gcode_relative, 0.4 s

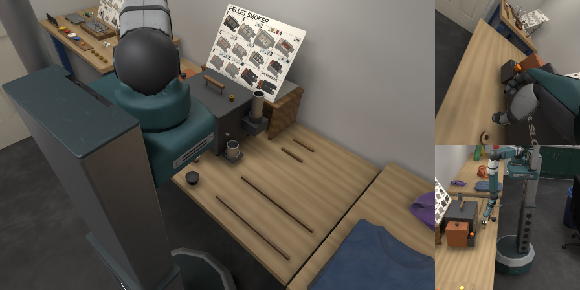R 342 351 874, 7 -3 -100, 57 82 1, 59, tips 15 10 124, 21 83 125, 4 84 125. Base. Camera -205 -395 1658, 54 47 -70, 66 -75 1

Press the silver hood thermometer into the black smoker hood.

G91 G1 X11.6 Y-87.7 Z-26.1 A1.5 B2.9 C-14.3 S58.3
